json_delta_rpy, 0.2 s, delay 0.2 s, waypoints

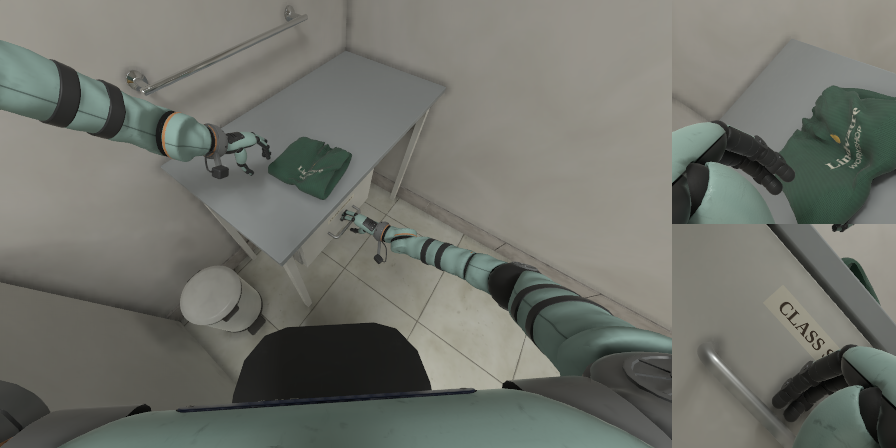R 527 -71 63, 41 50 -77, 48 59 64, 39, tips 13 13 105, 17 65 105, 4 65 105. L 563 165 323, 13 -10 -99, -78 61 -17, 45, tips 12 -10 104, 18 -68 105, 3 -68 105. Base. Head -3 52. Camera 138 -4 732, 51 -3 -86, -5 -100 1

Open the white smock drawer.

{"right": {"position": {"x": 0.8, "y": 0.7, "z": 0.1}, "rotation": {"roll": -0.1, "pitch": 0.2, "yaw": 0.0}, "grip": 0.31, "thumb": {"thumb_x": 0.1, "thumb_y": 7.8, "thumb_z": 0.0}, "index": {"index_x": 0.0, "index_y": -8.1, "index_z": 0.0}, "middle": {"middle_x": 0.0, "middle_y": -8.2, "middle_z": 0.0}}, "left": {"position": {"x": -0.1, "y": 0.3, "z": -0.1}, "grip": 0.57, "thumb": {"thumb_x": 0.1, "thumb_y": 0.0, "thumb_z": -0.1}, "index": {"index_x": -0.2, "index_y": -0.2, "index_z": 0.1}, "middle": {"middle_x": 0.5, "middle_y": -0.3, "middle_z": 0.0}}, "base": {"forward": -0.2, "left": 0.5, "turn_left": 0.0}}
